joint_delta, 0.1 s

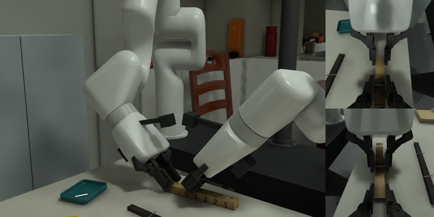R joints 35 19 -7 134 82 47 -143, 402 -11 32, -14 72 -68, 98 19 0, 21. L joints 129 -39 -107 159 1 -11 -69, 388 63 42, 13 -64 -76, -98 -20 0, 24. Camera 938 516 340, -69 -69 -21, -71 71 -1

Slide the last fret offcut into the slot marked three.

R500500500500500500499479 L421493518529474519479476
